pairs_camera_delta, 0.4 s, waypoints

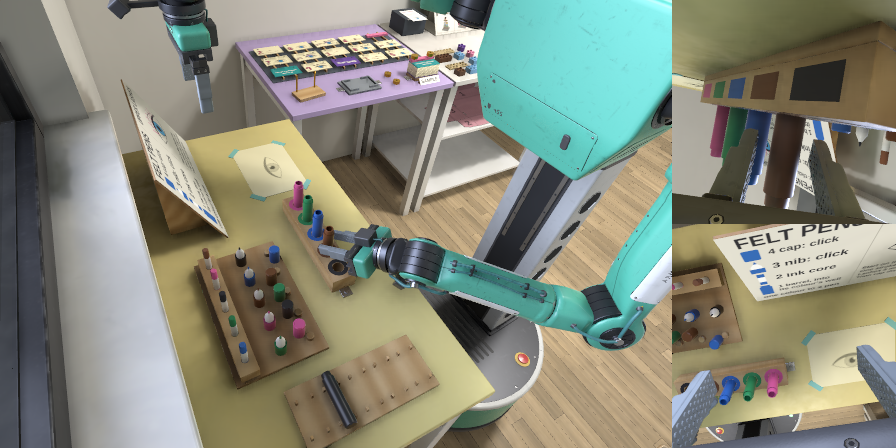R -250 -243 742, -8 68 72, -46 -67 58, 110. L -10 40 883, -81 -15 57, -54 59 -61, 40. Base. Camera 733, 8 -69 -72

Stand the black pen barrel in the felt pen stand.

R: position x=+0 y=+0 z=+0 rotation rx=+0.1 ry=-0.1 rz=+0.0 | L: position x=+37 y=+21 z=-38 rotation rx=-4.4 ry=+4.1 rz=-1.8 | base forward=-1 left=+0 turn_left=+0.0
